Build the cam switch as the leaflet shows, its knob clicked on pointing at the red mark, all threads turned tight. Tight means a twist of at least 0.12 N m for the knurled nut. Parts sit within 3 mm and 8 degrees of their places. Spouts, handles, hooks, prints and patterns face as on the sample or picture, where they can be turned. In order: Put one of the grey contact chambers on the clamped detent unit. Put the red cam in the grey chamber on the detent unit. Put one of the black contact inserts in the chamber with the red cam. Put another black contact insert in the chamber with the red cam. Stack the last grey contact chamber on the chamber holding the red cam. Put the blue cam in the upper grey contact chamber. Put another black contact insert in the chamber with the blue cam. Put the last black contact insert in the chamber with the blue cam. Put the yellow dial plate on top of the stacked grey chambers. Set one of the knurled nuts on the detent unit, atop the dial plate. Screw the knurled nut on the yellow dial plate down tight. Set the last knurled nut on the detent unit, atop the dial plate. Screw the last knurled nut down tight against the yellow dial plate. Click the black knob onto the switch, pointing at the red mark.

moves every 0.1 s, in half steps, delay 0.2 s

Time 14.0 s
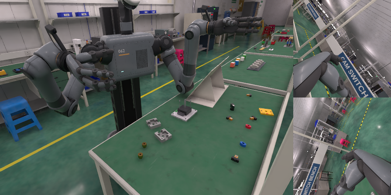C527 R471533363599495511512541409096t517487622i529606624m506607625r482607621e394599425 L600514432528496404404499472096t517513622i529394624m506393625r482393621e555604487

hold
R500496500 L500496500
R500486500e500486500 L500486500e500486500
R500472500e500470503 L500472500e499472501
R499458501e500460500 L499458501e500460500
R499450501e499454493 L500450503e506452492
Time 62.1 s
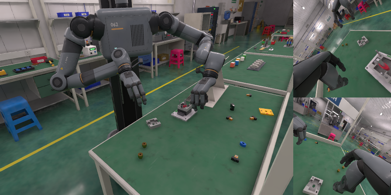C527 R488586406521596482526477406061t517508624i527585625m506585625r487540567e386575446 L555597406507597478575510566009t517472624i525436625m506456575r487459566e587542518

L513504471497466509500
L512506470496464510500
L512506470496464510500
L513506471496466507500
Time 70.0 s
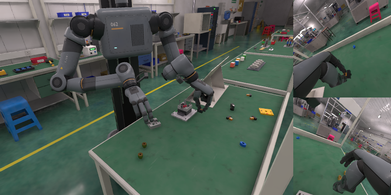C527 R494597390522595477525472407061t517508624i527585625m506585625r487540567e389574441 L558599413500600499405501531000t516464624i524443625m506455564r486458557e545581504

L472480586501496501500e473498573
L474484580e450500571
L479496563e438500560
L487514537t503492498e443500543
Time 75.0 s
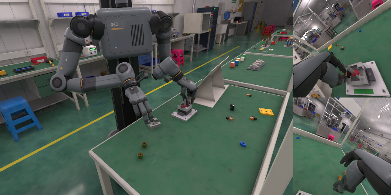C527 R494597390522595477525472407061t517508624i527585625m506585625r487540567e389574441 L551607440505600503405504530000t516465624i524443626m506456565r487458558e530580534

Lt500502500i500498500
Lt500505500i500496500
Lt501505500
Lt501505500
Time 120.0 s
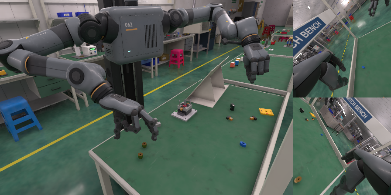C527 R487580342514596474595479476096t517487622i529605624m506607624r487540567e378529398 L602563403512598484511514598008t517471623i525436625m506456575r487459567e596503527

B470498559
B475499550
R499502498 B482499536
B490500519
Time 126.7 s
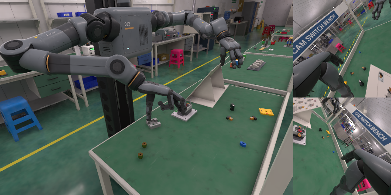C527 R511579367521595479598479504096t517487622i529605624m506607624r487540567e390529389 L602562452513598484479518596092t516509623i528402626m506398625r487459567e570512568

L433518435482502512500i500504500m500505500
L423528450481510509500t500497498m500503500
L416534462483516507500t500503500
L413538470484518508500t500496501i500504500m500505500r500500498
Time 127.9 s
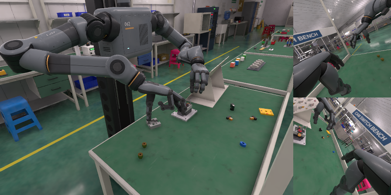C527 R511579367521595479598479504096t517487622i529605624m506607624r487540567e390529389 L552581419484588456490543590060t517491623i527415625m506415624r487460566e563556550

L407538485529480491500
L406540487529478494500
L408540488529478494500
L409540487529480494500
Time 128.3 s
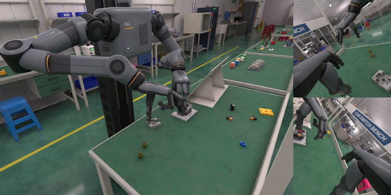C527 R511579367521595479598479504096t517487622i529605624m506607624r487540567e390529389 L529591415493596472480526594063t517493624i527413625m506414625r487460567e550572537

L418540488527482497500
L429538489523484499500
L453536494516490499500
L477532498508496499500
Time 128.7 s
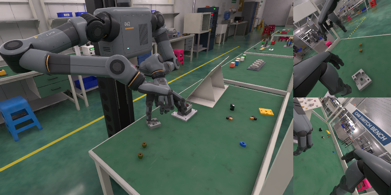C527 R511579367521595479598479504096t517487622i529605624m506607624r487540567e390529389 L509600413499600492465507593063t517493624i527413625m506414625r487460567e536580519

L493520500
hold
hold
hold
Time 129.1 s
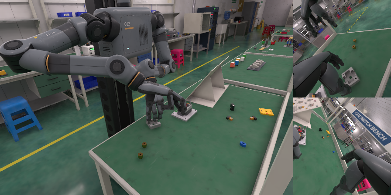C527 R511579367521595479598479504096t517487622i529605624m506607624r487540567e390529389 L503607412501600500460500592063t517493624i527413625m506414625r487460567e530581514

hold
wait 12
L499522494500498500500e504500498
L500544490e501500498
L499544492e499500502
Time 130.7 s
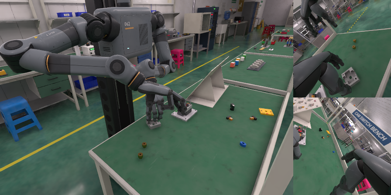C527 R511579367521595479598479504096t517487622i529605624m506607624r487540567e390529389 L503607412500600500460500592063t517493624i527413625m506414625r487460567e531581514

L498536499
L499524502
L500512500
L500504500
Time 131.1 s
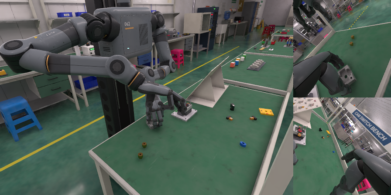C527 R511579367521595479598479504096t517487622i529605624m506607624r487540567e390529389 L503616411500600500460500592063t517493624i527413625m506414625r487460567e531581514

hold
hold
hold
hold
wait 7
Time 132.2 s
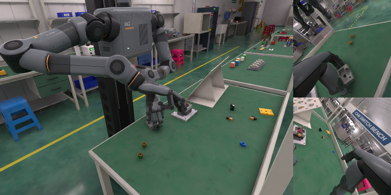C527 R511579367521595479598479504096t517487622i529605624m506607624r487540567e390529389 L503617411500600500460500592063t517493624i527413625m506414625r487460567e530581515

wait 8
Lt500496500i500505500m500505500
hold
Lt500496500i499505500m500505500
Lt500496500i500505500m500505500
Lt500496500i500505500m500505500
Lt500501500i500505500m500505500
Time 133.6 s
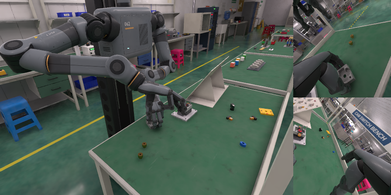C527 R511579367521595479598479504096t517487622i529605624m506607624r487540567e390529389 L503617411500600500460500592055t517490624i527418625m506418625r487460567e530581515

Lt500498500i500501500m500501500
Lt501490499i500503500m500503499r500500498
Lt501481498i500505499m500506498r500500497
Lt501480498i499507499m500508498
Lt501480498i499510499m500511498r500500497
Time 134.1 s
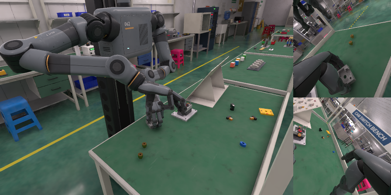C527 R511579367521595479598479504096t517487622i529605624m506607624r487540567e390529389 L502617411500600500460500592052t517490624i526421625m506421625r487460567e530581515

Li499511499r500500497
Lt501481497
Lr500500497
hold
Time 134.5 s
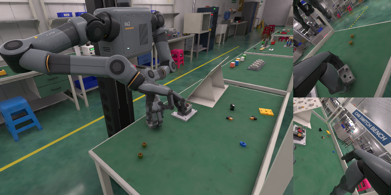C527 R511579367521595479598479504096t517487622i529605624m506607624r487540567e390529389 L502617411500600500460500592049t517487624i526421625m506422625r487460563e530581515

hold
Lt502480497r500499497
hold
hold
hold
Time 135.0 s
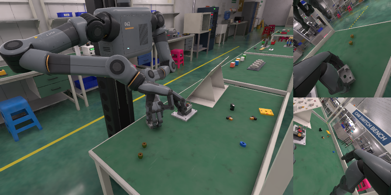C527 R511579367521595479598479504096t517487622i529605624m506607624r487540567e390529389 L503617411500600500460500592049t516488624i526422625m506422625r487459559e530581515

Lr500499499
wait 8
L502496501
L506480502499498502500
L514462508497496500500
L538456522493488500500
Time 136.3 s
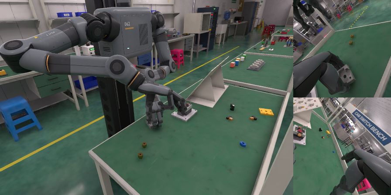C527 R511579367521595479598479504096t517487622i529605624m506607624r487540567e390529389 L503617411500600500460500592049t516488624i526422625m506422625r486458557e531581515

L563456533490482500500
L572456537491480499500e524496546
L572454537494480498500e522494538
L570452536497480500500e517494532
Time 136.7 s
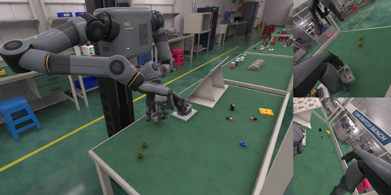C527 R511579367521595479598479504096t517487622i529605624m506607624r487540567e390529389 L509609414500600496454504589049t516488624i526422625m506422625r486458557e533581521

L569452534500480500500e515494523
L570456536504480501500
L573462535507480500500
L570472533509480501500
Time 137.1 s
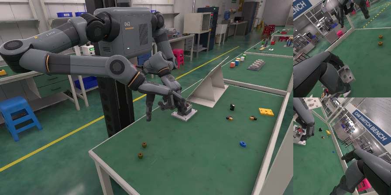C527 R511579367521595479598479504096t517487622i529605624m506607624r487540567e390529389 L526598423501600492440507579049t516488624i526422625m506422625r486458557e537580528

L562484530509482501500
L544500521507488500500
L526514511504492501500
L511512505503496500500
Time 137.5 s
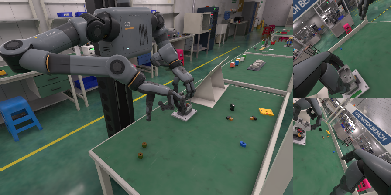C527 R511579367521595479598479504096t517487622i529605624m506607624r487540567e390529389 L541591430500600497429502570049t516488624i526422625m506422625r486458557e539579531

L503504502
L500500500
hold
hold
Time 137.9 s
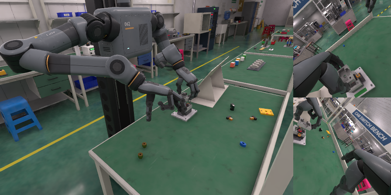C527 R511579367521595479598479504096t517487622i529605624m506607624r487540567e390529389 L545593432500600500426500567049t516488624i526422625m506422625r486458557e539579532

hold
hold
hold
Lt503480497m500510497r500499500
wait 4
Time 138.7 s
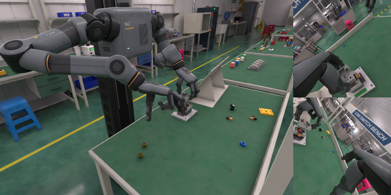C527 R511579367521595479598479504096t517487622i529605624m506607624r487540567e390529389 L545593432500600500426501567049t517488624i526422625m506422625r486457556e539579532

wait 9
Lt500480497
hold
L500502503500502503500
L502504504500504503500
L502508501
L500512500
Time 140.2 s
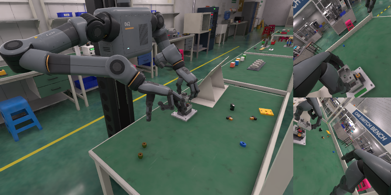C527 R511579367521595479598479504096t517487622i529605624m506607624r487540567e390529389 L545594432500600500427500568049t516488624i526422625m506422625r486457556e539579533

L499512502
L499510502
L500512500
L500500500
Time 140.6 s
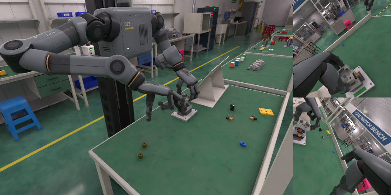C527 R511579367521595479598479504096t517487622i529605624m506607624r487540567e390529389 L545596432499600500427500569049t516488624i526422625m506422625r486457556e539579534

hold
hold
hold
hold
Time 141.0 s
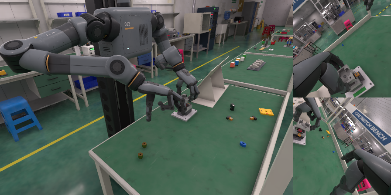C527 R511580367521595479598479504096t517487622i529605624m506607624r487540567e390529389 L545596432499600500427499569049t517488624i526422625m506422625r486457556e539579534

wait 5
L502500501500498500500
L502502501500494500500
L502504501500494500500
L500504503500494500500
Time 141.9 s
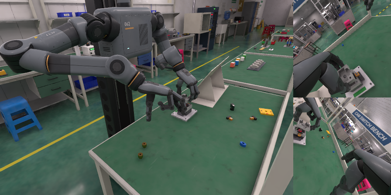C527 R511579367521595479598479504096t517487622i529605624m506607624r487540567e390529389 L545596432499600500427499568049t516488624i526422625m506422625r486457556e539579534

L499504502
L500504500501500498500
L500504500501504498500
L503504500500506500500t503480497m500510498
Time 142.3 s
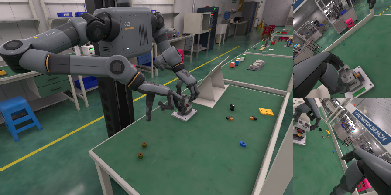C527 R511579367521595479598479504096t517487622i529605624m506607624r487540567e390529389 L545596432499600499425500566049t516488624i526422625m506422625r486457556e538579533

L503504500500508500500
L500502503500508500500
L499502504500506500500
L499504502500506500500
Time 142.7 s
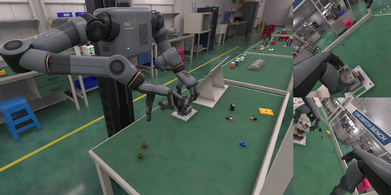C527 R511579367521595479598479504096t517487622i529605624m506607624r487540567e390529389 L545598432500600500427500569049t517488624i526422625m506422625r486457556e538579534

L498504499t500480497
L500504497500500500500
L500504497500496500500
L500504500500494500500
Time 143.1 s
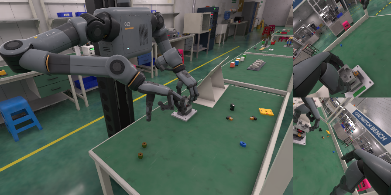C527 R511579367521595479598479504096t517487622i529605624m506607624r487540567e390529389 L545598432500600500430500572049t518488624i526422625m506422625r486457556e539578535

L502502501500494500500
L502500501
hold
hold
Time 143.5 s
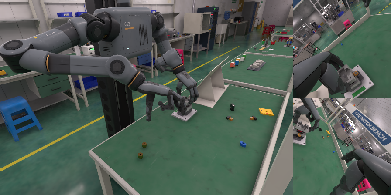C527 R511579367521595479598479504096t517487622i529605624m506607624r487540567e390529389 L545599432500600500428500569049t517488624i526422625m506422625r486457556e538579535

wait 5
Lt500480498
L500504500
L500510500
L500512503
L500512503
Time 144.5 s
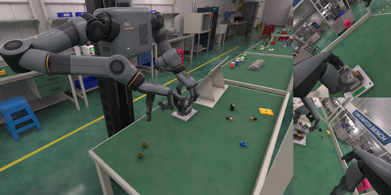C527 R511579367521595479598479504096t517487622i529605624m506607624r487540567e390529389 L545599432500600500428500569049t517488624i526422625m506422625r486457556e538579535

L502512501
L502512501
L499512502
L499512502
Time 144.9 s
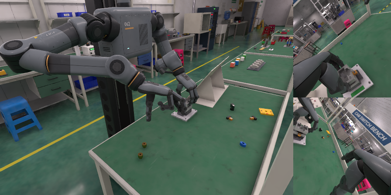C527 R511579367521595479598479504096t517487622i529605624m506607624r487540567e390529389 L545601432500600500427500569049t517488624i526422625m506422625r486457556e538579536

L502512501
L502508501
hold
L500500500
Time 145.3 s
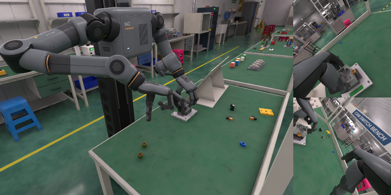C527 R511579367521595479598479504096t517487622i529605624m506607624r487540567e390529389 L545604432500600500427500569049t517488624i526422625m506422625r486457556e537579537

hold
hold
hold
hold
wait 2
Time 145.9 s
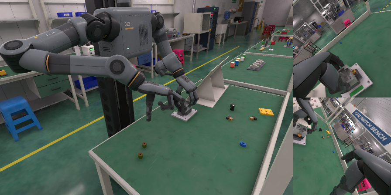C527 R511579367521595479598479504096t517487622i529605624m506607624r487540567e390529389 L545604432500600500427500569049t517488624i526422625m506422625r486457556e537579536

L502500501
hold
Lt500486498i500507499m500507498
Lt500496500i500502500m500502500
L502498501t500501500i500499500m500499500
Lt500501500i500498500m500498500
Lt500501500i500498500m500498500
Lt500502500i500498500m500498500
Lt500504500i500495500m500494500r500501502
Lm500495500r500502506
Lt500501500r500503507
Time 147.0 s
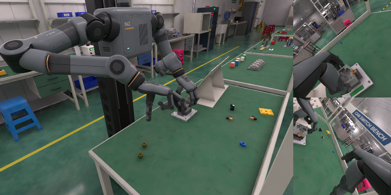C527 R511579367521595479598479504096t517487622i529605624m506607624r487540567e390529389 L545604432500600500427500569055t517491624i527419625m506420625r486457556e537579536

Lt500499500r500502507
hold
Lr500500503
hold
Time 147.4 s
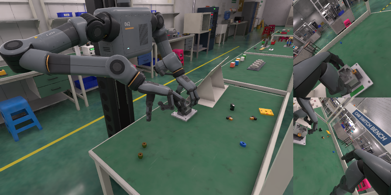C527 R511579367521595479598479504096t517487622i529605624m506607624r487540567e390529389 L545604432500600500427500569062t517493624i527415625m506415625r487460563e537579536

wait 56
Rm500499500
Rm500484500
Rm500454486
Ri500501500m500445467
Rm500457454
Rm500480464
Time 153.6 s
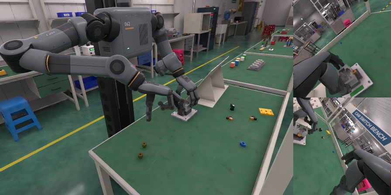C527 R511579367521595479598479504093t517487622i529605624m506588623r487540567e390529389 L545604432500600500427500569061t517492624i527415625m506415625r487460566e537579536

hold
Rm500498494
hold
hold
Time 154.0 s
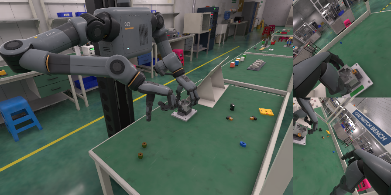C527 R511579367521595479598479504072t517487622i529605624m506544577r487540567e390529389 L545604432500600500427500569061t517492624i527415625m506415625r487460566e537579536

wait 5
R503500500t500503501i500498501 L500496500
R520506500t500513502i499490501 L500474500
R540514499501500498500t500518502i499488501 L504452501498502499500
R562522500501500496500t500516501i499489500 L522444496495512494500
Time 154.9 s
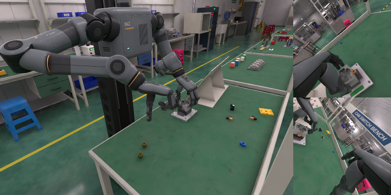C527 R512579367521595479598479504071t517487622i529605624m506544575r487540567e390529389 L545603432500600500428500569061t517492624i527415625m506415625r487460566e537579536

R578528501501500496500t500511500i499490500 L541446495494522488500
R586528503501498496500t500511500i499488500 L551456494490528486500
R589526502501498496500t500514500i499487500 L553470494488530486500
R586524503501500496500t500513500i499488500 L556476493489532485500
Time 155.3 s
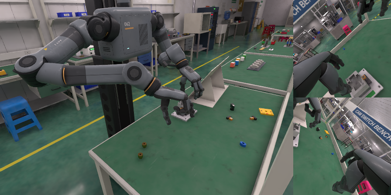C527 R527585367523595480597477504043t517507624i527589625m506544575r487540567e401541385 L551591431506600496436507577061t517492624i527415625m506415625r487460566e542577536

R585522502502500494500i499488500 L559474493492534484500
R586524500502500494500t500507500i499488500 L560474491495534487500e553454526
R587524498501500496500t499506500i499495500 L563474491499534487500
R587524498502500497500t499502500i499495500 L563474491500534486500
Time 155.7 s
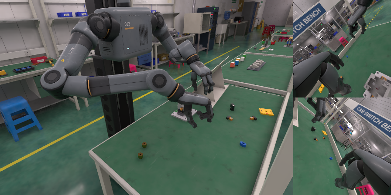C527 R546590367527595481596474505022t517520624i526573625m506544575r487540567e419553383 L564585429515598486459519589061t517492624i527415625m506415625r487460566e551570543

R586524500504500501500t500504500i500497500 L562474493499532487500
R584528499507500507500t500502499i499495499m500500499r500500499 L562474493499532487500
R583532498511500515500t500502500i500498500r500501500 L562474493499534487500
R578534497515500520500t500501500r500501500 L562474493498534489500
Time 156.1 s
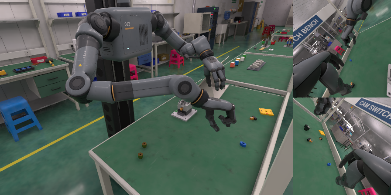C527 R566596367526595484596474505014t517525624i525567625m506544575r487540567e439559383 L578579427521596482485521597061t517492624i527415625m506415625r487460566e562559547

R571536497516500526500r500500501 L562474493498534489500
R563534498514500525500 L556476493498530489500
R556532498512500521500 L549478493498526489500
R536532498510500514500m500500501 L538484495499522492500
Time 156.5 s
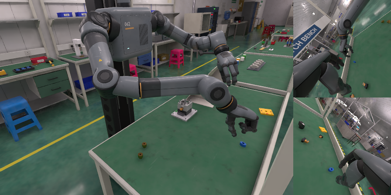C527 R582604367509599494600491503012t517526624i525566625m506544574r487541567e463554384 L592573425525594476512522597061t517492624i527415625m506415625r487460566e571546548

R516528499 L527488497499516494500
R504518498500502503500 L513494499
L503496500498502499500
hold
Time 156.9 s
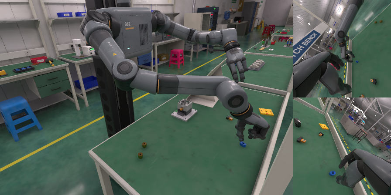C527 R588610367501600500600499503012t517526624i525566625m506544575r487540567e479550388 L599570424526592471526522594061t517492624i527415625m506415625r487460566e575539547

hold
R503518510500488497500
R506536519500478497500
R504536515500484500500
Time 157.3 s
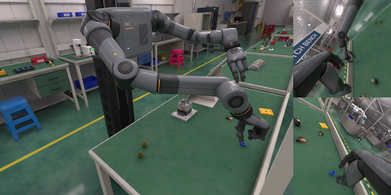C527 R588611368500600500600500503012t517526624i525566625m506544575r487540567e479549389 L600569424526592470527522594061t517492624i527415625m506415625r487460566e576538547

R501528506
R499520502500498500500
R500512500
hold
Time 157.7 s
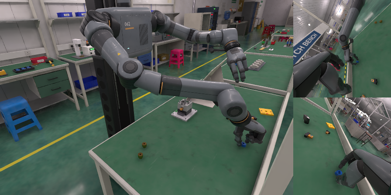C527 R589619370500600500599500513012t517526624i525566625m506544575r487540567e483550392 L600570424526592470527522594061t517492624i527415625m506415625r487460566e576538547

hold
hold
Rt500506500i499494500
hold
Rt500506500i499494500
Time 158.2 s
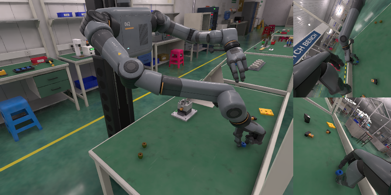C527 R589619370500600500599500513012t517526624i525566625m506544575r487540567e484550392 L600569424526592470527522594061t517492624i527415625m506415625r487460566e576538547

Rt500506500i499494500
Rt500506500i499494500
Rt501503499i500497499r500500499
Rt501507497i500494497m500500498r500500498
